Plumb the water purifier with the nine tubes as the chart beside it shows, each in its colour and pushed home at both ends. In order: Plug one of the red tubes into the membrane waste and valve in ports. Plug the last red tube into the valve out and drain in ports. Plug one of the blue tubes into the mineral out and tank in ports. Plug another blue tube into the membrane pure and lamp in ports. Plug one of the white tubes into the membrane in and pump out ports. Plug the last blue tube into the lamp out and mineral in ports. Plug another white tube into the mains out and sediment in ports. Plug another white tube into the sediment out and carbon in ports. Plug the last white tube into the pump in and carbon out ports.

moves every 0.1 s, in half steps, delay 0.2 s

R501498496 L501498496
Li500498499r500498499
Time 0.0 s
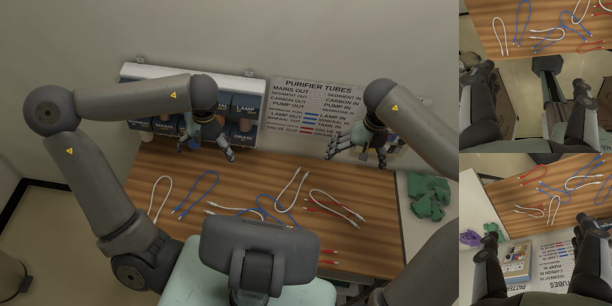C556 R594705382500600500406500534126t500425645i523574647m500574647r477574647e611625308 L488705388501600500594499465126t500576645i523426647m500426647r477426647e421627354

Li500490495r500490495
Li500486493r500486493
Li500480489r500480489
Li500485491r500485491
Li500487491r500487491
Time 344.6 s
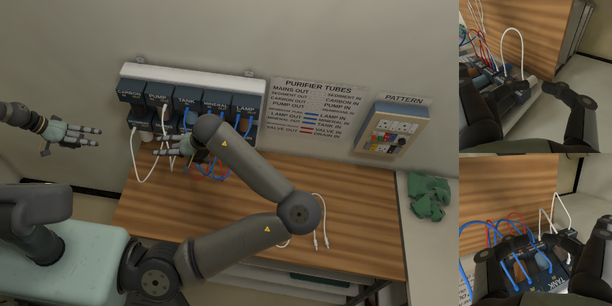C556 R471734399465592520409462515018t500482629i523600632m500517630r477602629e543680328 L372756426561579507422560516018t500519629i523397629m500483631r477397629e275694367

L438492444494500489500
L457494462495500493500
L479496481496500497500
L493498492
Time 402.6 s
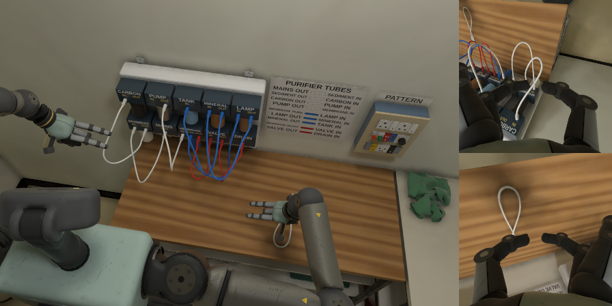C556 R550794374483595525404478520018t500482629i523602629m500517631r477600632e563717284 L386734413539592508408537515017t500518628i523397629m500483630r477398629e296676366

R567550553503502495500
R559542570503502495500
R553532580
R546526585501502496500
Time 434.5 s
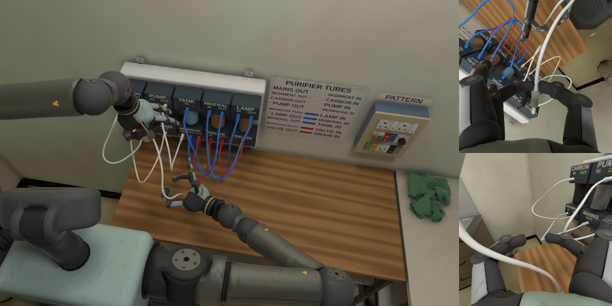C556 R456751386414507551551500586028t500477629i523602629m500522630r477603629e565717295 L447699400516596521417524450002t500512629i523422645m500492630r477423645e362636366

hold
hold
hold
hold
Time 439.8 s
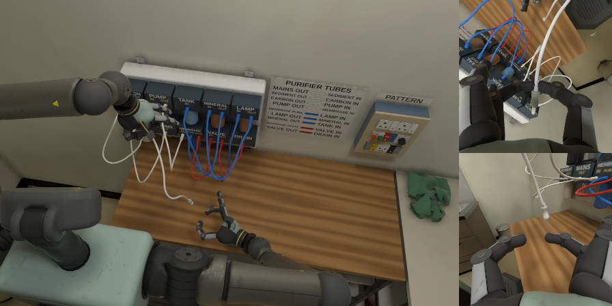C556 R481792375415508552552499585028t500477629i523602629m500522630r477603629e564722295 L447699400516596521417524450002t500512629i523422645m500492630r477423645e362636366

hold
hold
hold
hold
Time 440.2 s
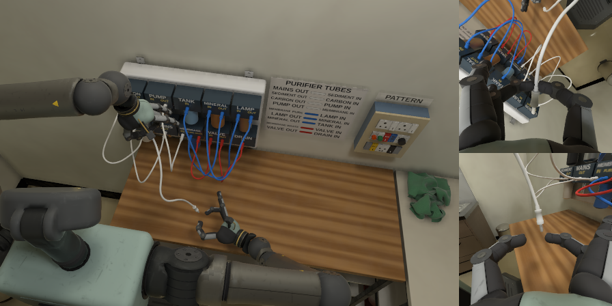C556 R481792375415508552552499585028t500477629i523602629m500522630r477603629e564722295 L447699400516596521417524450002t500512629i523422645m500492630r477423645e362636366

hold
hold
hold
hold
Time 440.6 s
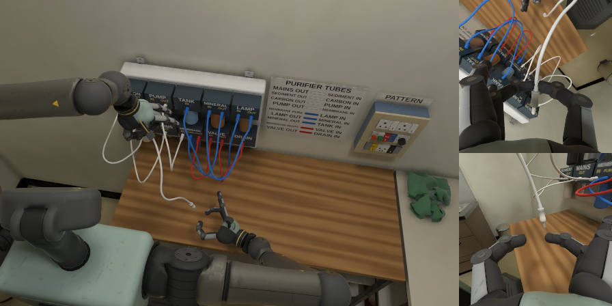C556 R481792375415508552552499585028t500477629i523602629m500522630r477603629e564722295 L447699400516596521417524450002t500512629i523422645m500492630r477423645e362636366

hold
hold
hold
hold
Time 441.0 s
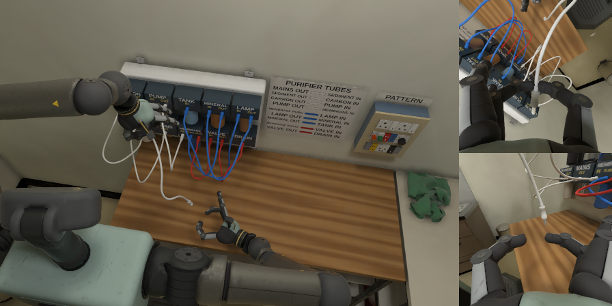C556 R481792375415508552552499585028t500477629i523602629m500522630r477603629e564722295 L447699400516596521417524450002t500512629i523422645m500492630r477423645e362636366

hold
hold
hold
hold
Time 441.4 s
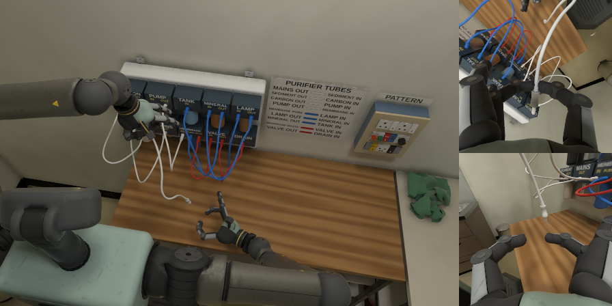C556 R481792375415508552552499585028t500477629i523602629m500522630r477603629e564722295 L447699400516596521417524450002t500512629i523422645m500492630r477423645e362636366

hold
hold
hold
hold
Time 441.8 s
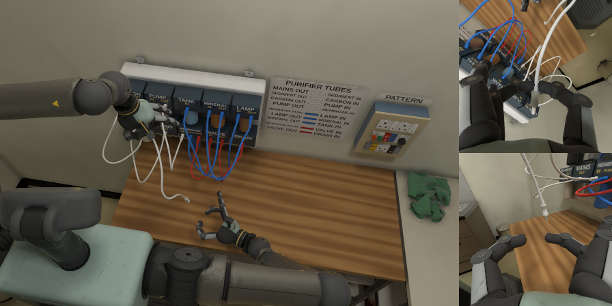C556 R481792375415508552552499585028t500477629i523602629m500522630r477603629e564722295 L447699400516596521417524450002t500512629i523422645m500492630r477423645e362636366

hold
hold
hold
hold
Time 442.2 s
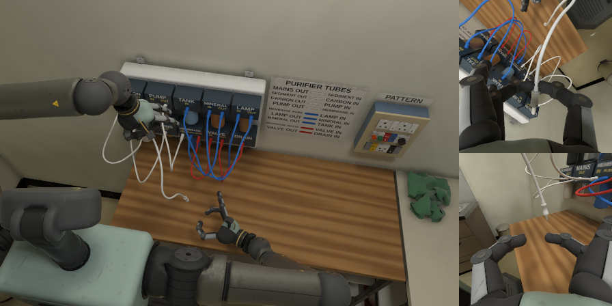C556 R481792375415508552552499585028t500477629i523602629m500522630r477603629e564722295 L447699400516596521417524450002t500512629i523422645m500492630r477423645e362636366

hold
hold
hold
hold
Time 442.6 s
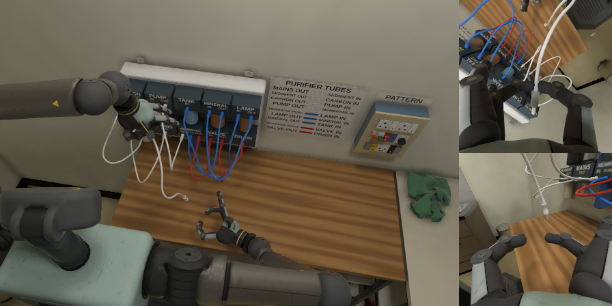C556 R481792375415508552552499585028t500477629i523602629m500522630r477603629e564722295 L447699400516596521417524450002t500512629i523422645m500492630r477423645e362636366

hold
hold
hold
hold
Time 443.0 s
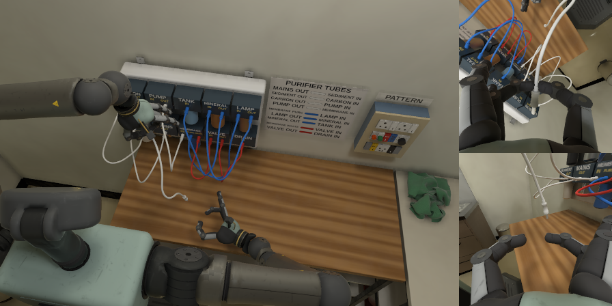C556 R481792375415508552552499585028t500477629i523602629m500522630r477603629e564722295 L447699400516596521417524450002t500512629i523422645m500492630r477423645e362636366

R489494506504508499500
R478488516511514496500
R468484526515520495500
R463482531519526496500
R460480533521528496500
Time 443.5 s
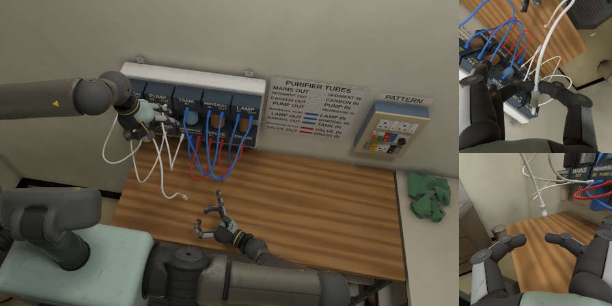C556 R479791377418506556556495583028t500477629i523602629m500522630r477603629e564723296 L447699400516596521417524450002t500512629i523422645m500492630r477423645e362636366

R463480531519528496500
R470484524515522495500
R479490514509514496500
R489494506504508499500
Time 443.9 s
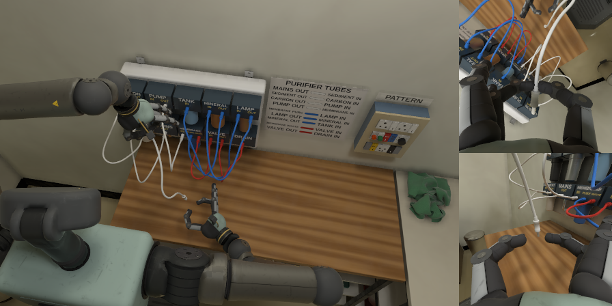C556 R472787385431499572571482568028t500477629i523602629m500522630r477603629e563732301 L447699400516596521417524450002t500512629i523422645m500492630r477423645e362636366

R494496501
hold
hold
R483494515
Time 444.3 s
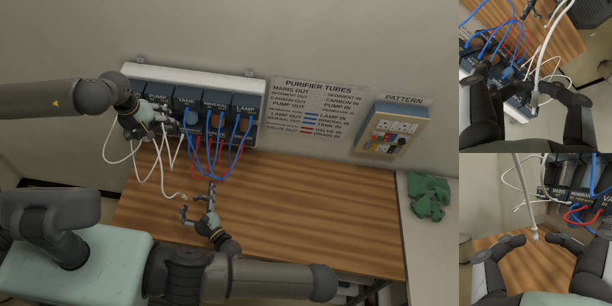C556 R469786387436497577575478562028t500477629i523602629m500522630r477603629e562736304 L447699400516596521417524450002t500512629i523422645m500492630r477423645e362636366

R470490528502500498500
R469490530
R477496524t500502500m500498500
R485498515t500502499m500498499
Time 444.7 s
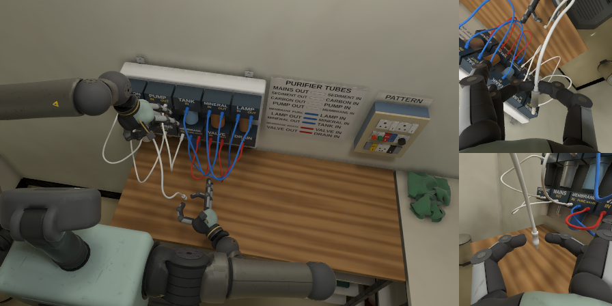C556 R466785390436496577575478562028t500477629i523602629m500522630r477603629e561738307 L447699400516596521417524450002t500512629i523422645m500492630r477423645e362636366

R490498508t500505498i500498502m500494498r500498502
Rt500500499i500500499m500499500r500499500
R496498499t500503499i500499501m500495499r500499501
Rt500500501i500501499m500500501r500501499
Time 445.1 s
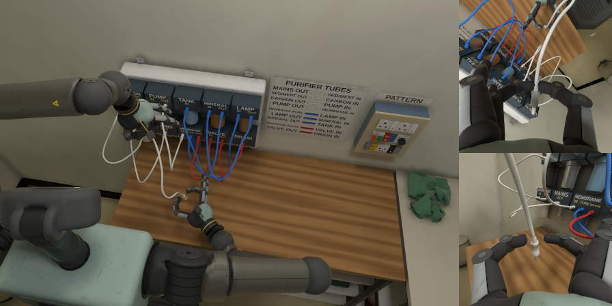C556 R463785395436496577575477562023t500479629i523602630m500520630r477602629e560740310 L447699400516596521417524450002t500512629i523422645m500492630r477423645e362636366

Rt500503501m500497501
Rt500504501m500496501
R498498498t500504500i500502498
Rt500504500m500495500r500502498
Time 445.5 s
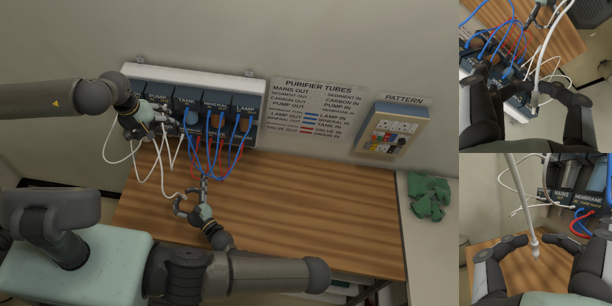C556 R462785395436496577575477562018t500481629i523600631m500517630r477600631e560741310 L447699400516596521417524450002t500512629i523422645m500492630r477423645e362636366

Rt500504500m500495500
Rm500495500
Rt500504500m500495500
Rt500504500m500495500
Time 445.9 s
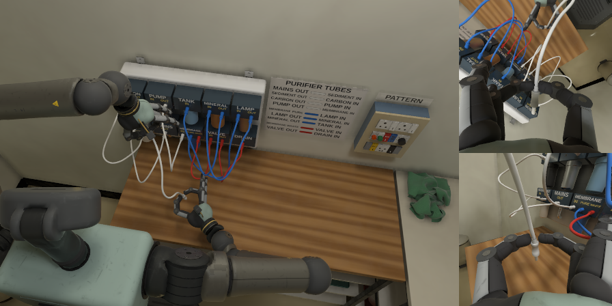C556 R462784395436496577575477562008t500485629i523600632m500511630r477600631e560741310 L447699400516596521417524450002t500512629i523422645m500492630r477423645e362636366

Rt500503498m500494497
Rt500511493i500499500m500483489r500499500
Rt500517487i500497503m500474479r500497503
Rt500519486i500494504m500472476r500494504
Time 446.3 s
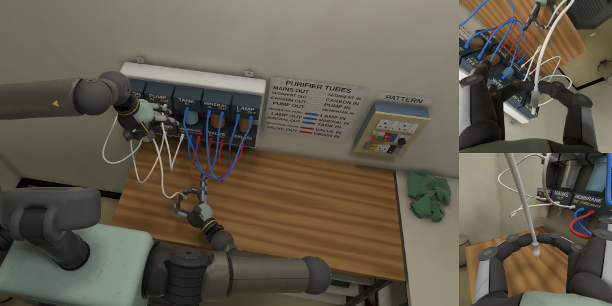C556 R462784395436496577575477562004t500487630i523600632m500508631r477600632e560741310 L447699400516596521417524450002t500512629i523422645m500492630r477423645e362636366

Ri500495504r500495504
Ri500494504m500472477r500494504
Rt500519487i500493504r500493504
Ri500495503m500471476r500495503
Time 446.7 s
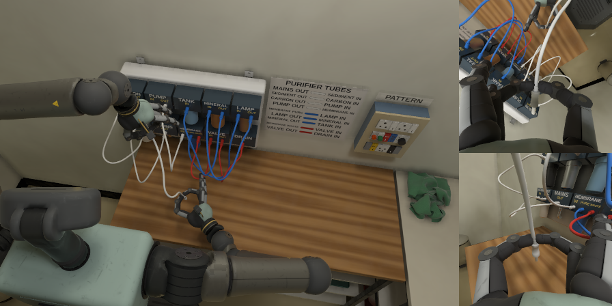C556 R462784395436496577575477562001t500489628i523593637m500507630r477593637e560741310 L447699400516596521417524450002t500512629i523422645m500492630r477423645e362636366

Rt500519486i500494503m500471475r500494503
Ri500493504r500493504
hold
Ri500495503r500495503
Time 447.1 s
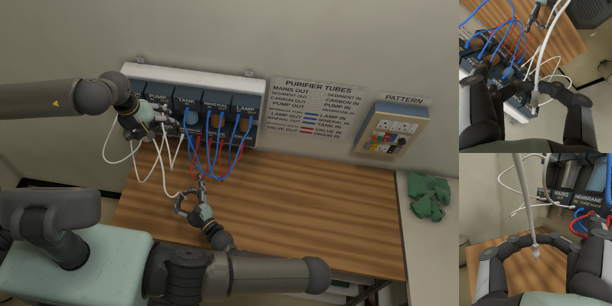C556 R462784395436496577575477562001t500489628i523586641m500507630r477586641e560741310 L447699400516596521417524450002t500512629i523422645m500492630r477423645e362636366

hold
hold
hold
R496498491
R495498483
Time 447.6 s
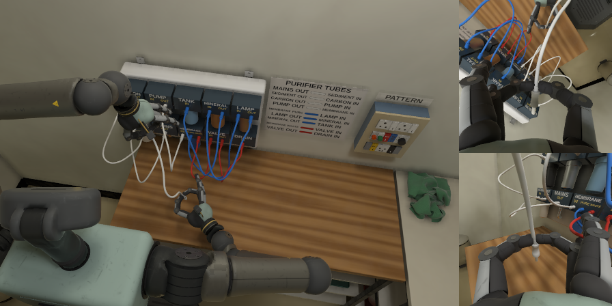C556 R462784395436496577575477562001t500489628i523580645m500507630r477580645e560741310 L447699400516596521417524450002t500512629i523422645m500492630r477423645e362636366

R494498472
R492498468e501496494
R493500466e501496496
R492498468
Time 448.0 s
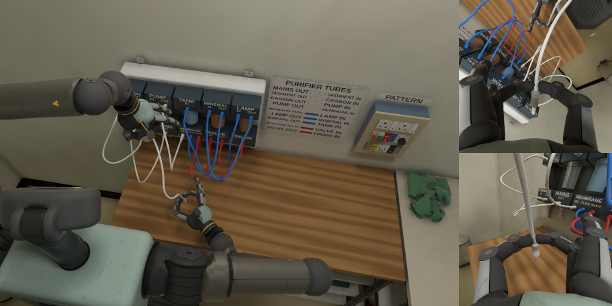C556 R462784392436496577575477562001t500489628i523579645m500507630r477580645e560740308 L447699400516596521417524450002t500512629i523422645m500492630r477423645e362636366

R492498468
R492498468
R493500474
R493500482
